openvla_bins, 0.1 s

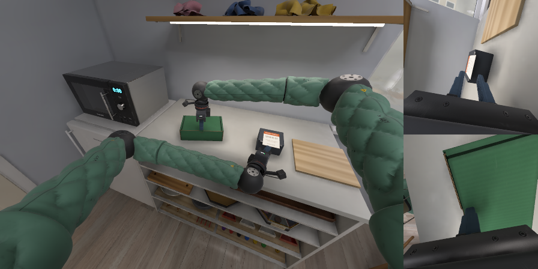R -2 -39 817, 0 78 63, 4 -62 78, 0. L 288 76 657, 59 -39 71, -5 86 51, 29. Base. Head 0 38. Camera 559, 0 -78 -62

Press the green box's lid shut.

128 125 126 128 128 128 0 128 128 128 128 128 128 67 128 128 128 128 128
